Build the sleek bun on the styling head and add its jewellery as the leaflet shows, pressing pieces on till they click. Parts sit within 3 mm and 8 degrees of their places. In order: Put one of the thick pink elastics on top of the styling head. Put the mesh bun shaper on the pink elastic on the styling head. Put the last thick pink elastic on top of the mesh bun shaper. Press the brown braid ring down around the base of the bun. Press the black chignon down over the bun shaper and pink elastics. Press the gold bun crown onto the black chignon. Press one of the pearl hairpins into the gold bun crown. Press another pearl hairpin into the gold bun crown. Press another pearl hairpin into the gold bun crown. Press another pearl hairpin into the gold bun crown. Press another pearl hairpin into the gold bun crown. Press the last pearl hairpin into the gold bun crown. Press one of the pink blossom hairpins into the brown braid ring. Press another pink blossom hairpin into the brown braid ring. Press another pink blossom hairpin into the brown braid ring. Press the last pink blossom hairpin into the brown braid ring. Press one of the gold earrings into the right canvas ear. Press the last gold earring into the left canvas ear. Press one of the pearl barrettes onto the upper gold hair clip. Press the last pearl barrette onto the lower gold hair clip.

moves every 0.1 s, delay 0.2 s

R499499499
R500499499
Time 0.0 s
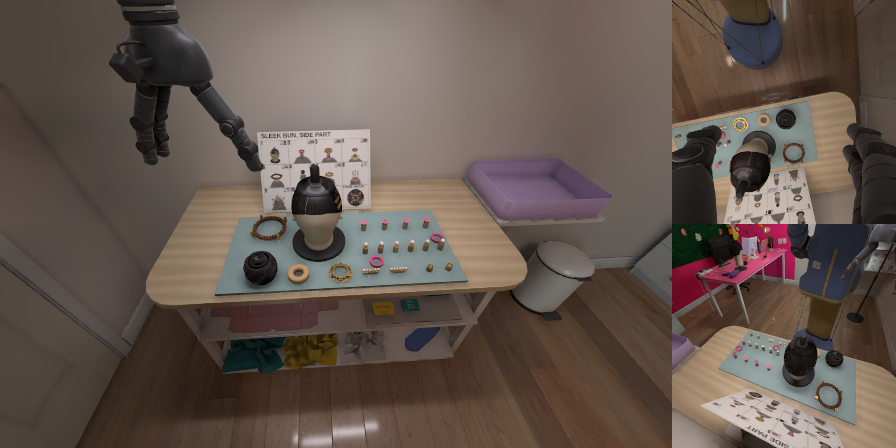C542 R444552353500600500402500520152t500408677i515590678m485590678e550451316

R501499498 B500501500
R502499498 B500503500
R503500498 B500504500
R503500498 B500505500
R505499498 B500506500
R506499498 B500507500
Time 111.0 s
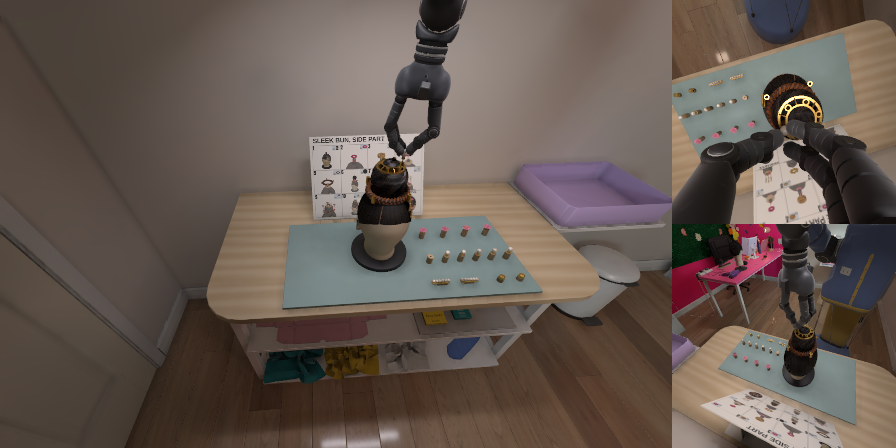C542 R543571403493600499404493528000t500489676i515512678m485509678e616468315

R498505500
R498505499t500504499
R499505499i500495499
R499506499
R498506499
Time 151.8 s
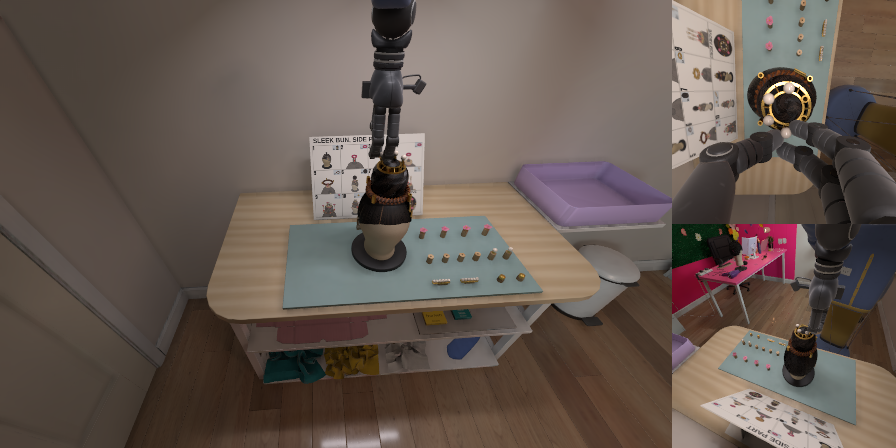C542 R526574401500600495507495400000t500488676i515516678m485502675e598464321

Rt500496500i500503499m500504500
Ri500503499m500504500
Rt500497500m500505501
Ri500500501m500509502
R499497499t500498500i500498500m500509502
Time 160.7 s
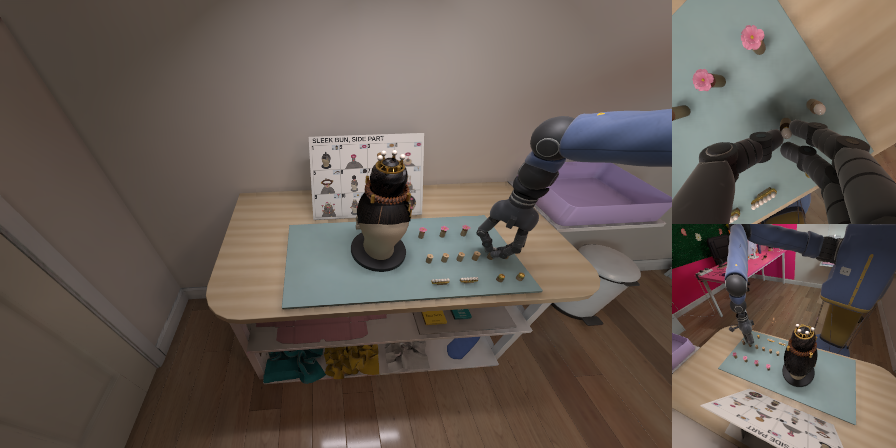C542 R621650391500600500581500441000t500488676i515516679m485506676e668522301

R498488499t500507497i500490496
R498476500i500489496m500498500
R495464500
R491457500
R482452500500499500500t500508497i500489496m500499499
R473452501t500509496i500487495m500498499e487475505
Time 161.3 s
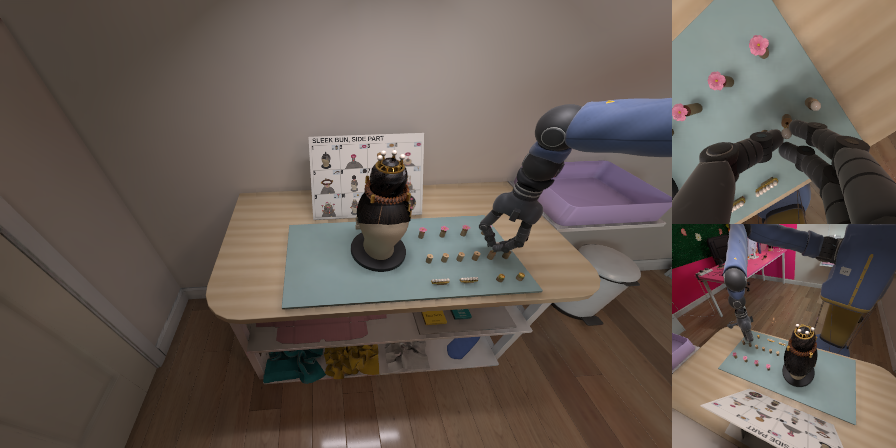C542 R620641391500600501581501441000t500488676i515516679m485504676e668518299

R467453501499499500500t500511495i500486494m500497498
R464454502499499500500t500512495i500485494m500496498e478467510
R463455502499499500500t500513495i500484494m500496498e474462509
R463455502e474466509
R463455502499499500500i500484493e476471508
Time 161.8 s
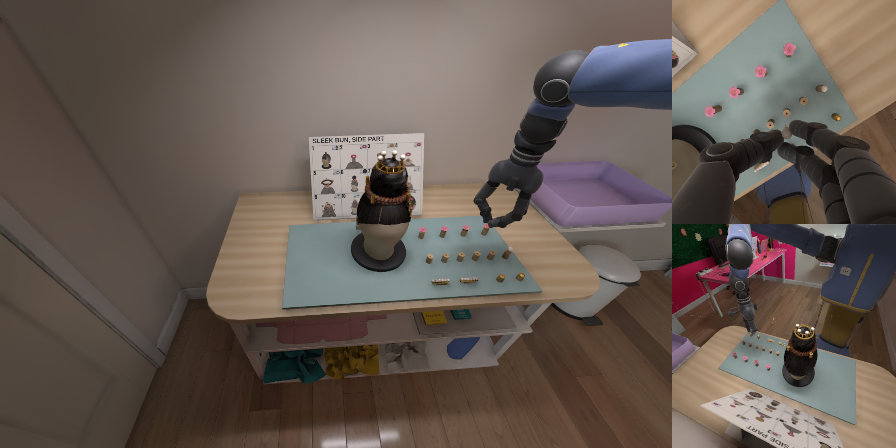C542 R607618392500600501582501442000t500489676i515515678m485503675e662504300

R463456503500498500500e471464506
R463456503e469463506
R462455503500499500500e471470506
R461456503499499500500e472475507
R461457503499498500500e466467503
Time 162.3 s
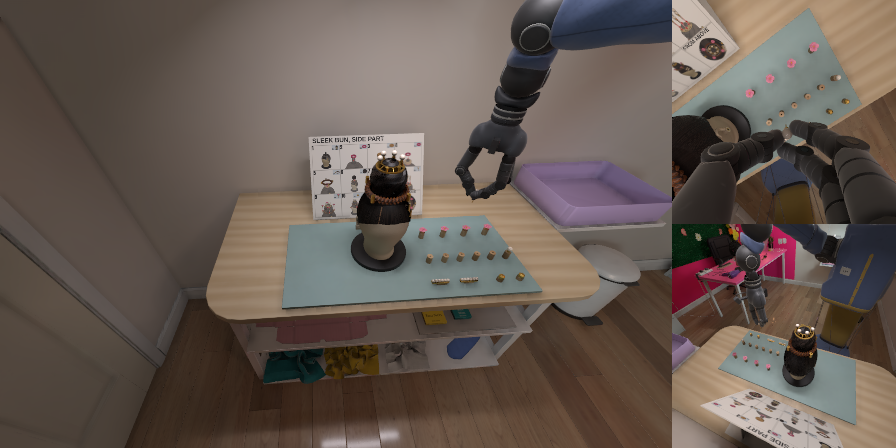C542 R588595393500600501583500444000t500489676i515516679m485502675e647484303

R460458503e464466502
R459459503e467474504
R457461503500499501500e467479506
R456465504e460472502
R452469503500499500500e457474504
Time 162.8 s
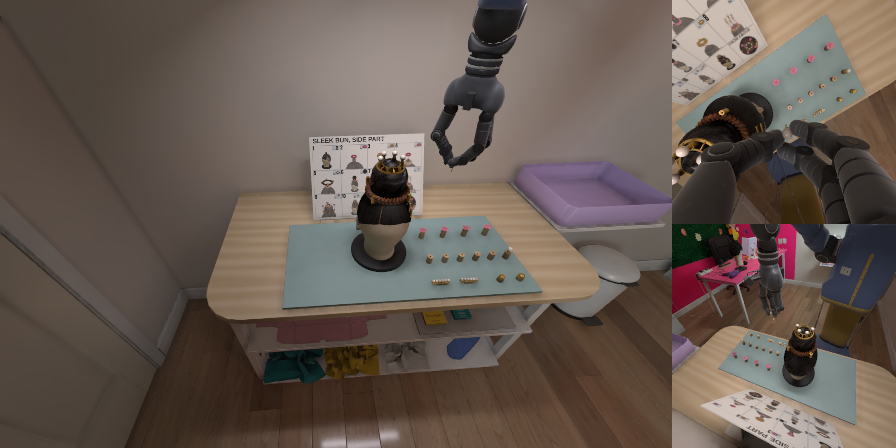C542 R568573395500600500584500446000t500489676i515516679m485502675e630468305

R450475502500499500500e461483509
R452485502
R457495502500499500500
R465505502
R473512501
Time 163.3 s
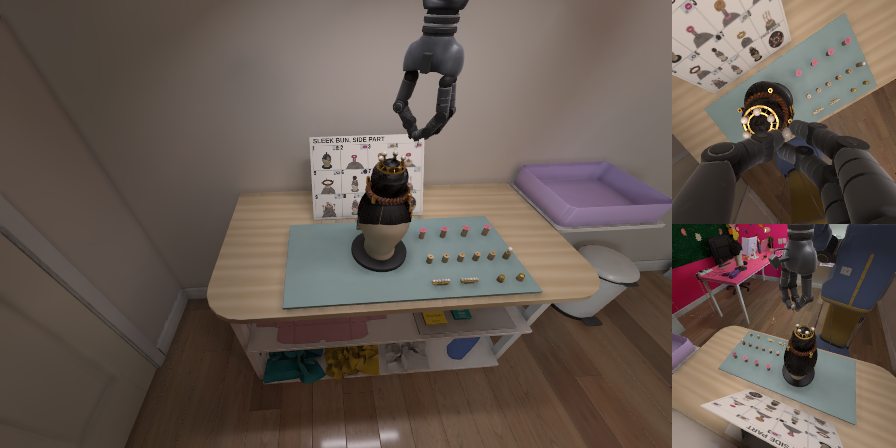C541 R544559397500600500585500447000t500489676i515516679m485502675e610456307

R483517500
R492518499500499501500t500511495i500482493
R497511499
hold
hold
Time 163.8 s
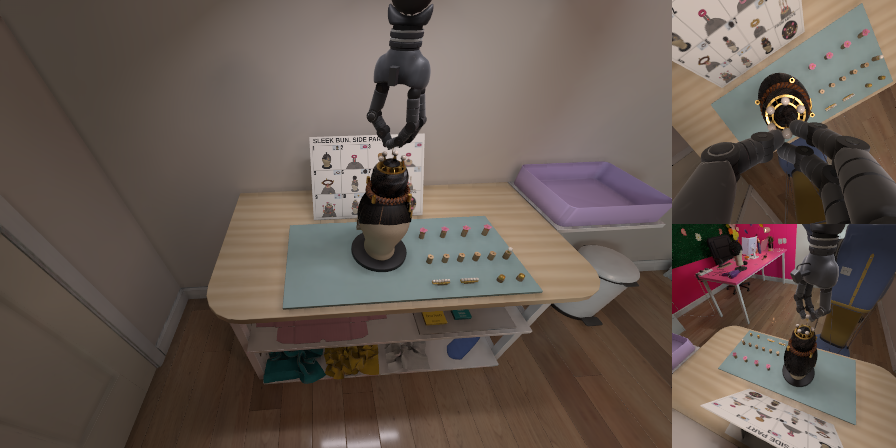C542 R533566398500600500586499448000t500489676i515516679m485502675e604460314

hold
hold
R499499499
R498499497
R497500495500500499500
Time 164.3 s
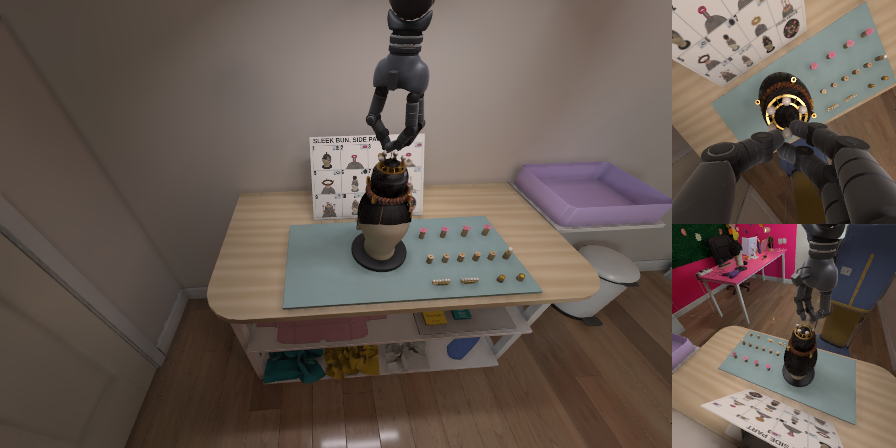C542 R532567398500600500586500449000t500489676i515516679m485502675e605460314

R496500494
R496500494499500499500
R496500494
R496501495499500499500
R496501495
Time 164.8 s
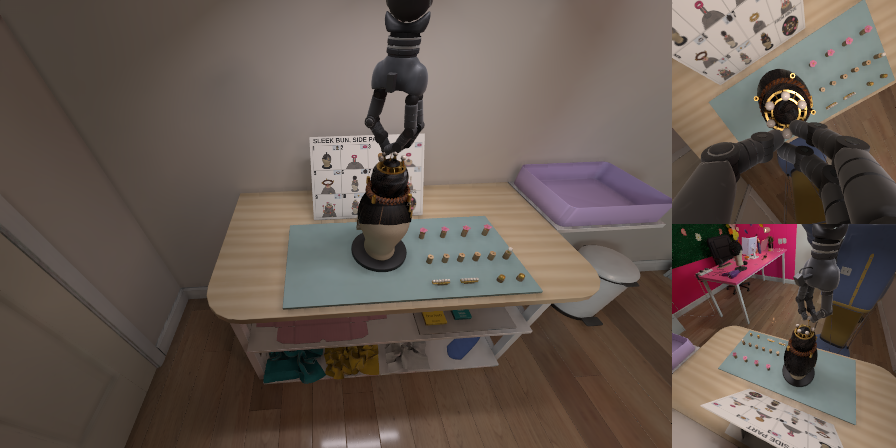C542 R531567396501600499586499449000t500489676i515516679m485502675e604460314

R496502495500500499500
R497503496500500499500
R498503497
R498504498
R498504498
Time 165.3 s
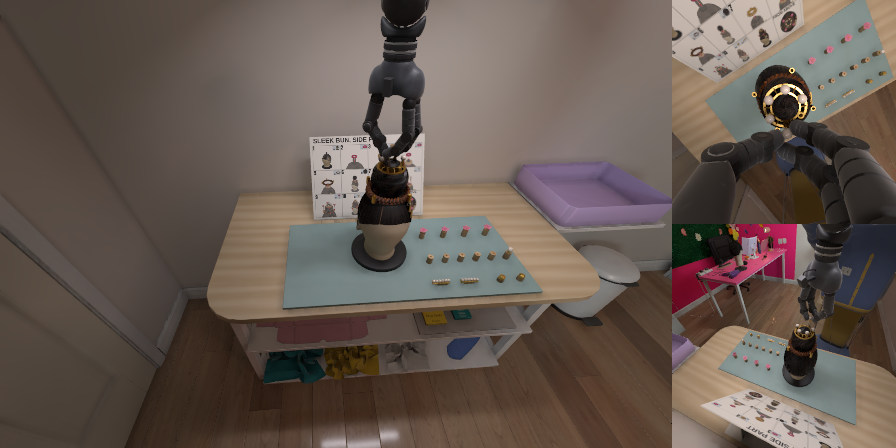C542 R530569394502600498586497449000t500489676i515516679m485502675e604460315

R498504498
R499504499
R499504499
R499504499
R498504499
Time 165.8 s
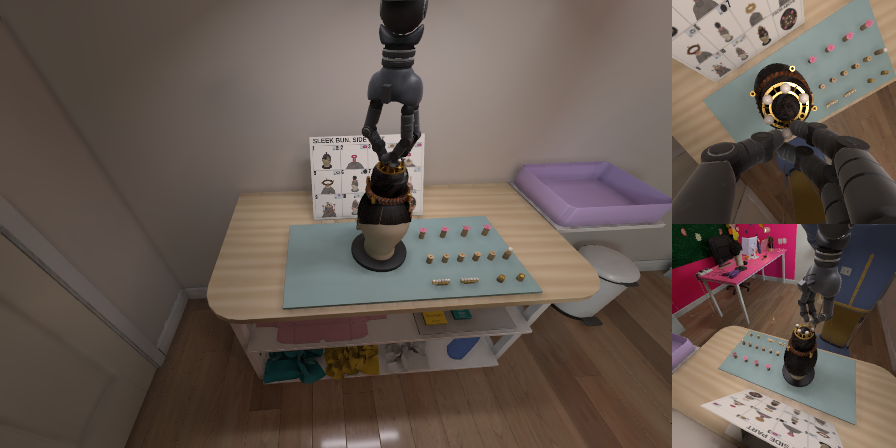C542 R530572394502600498586497449000t500489676i515516679m485502675e604461316

R498505499
Rt500510496i500481492
hold
R499499499
hold
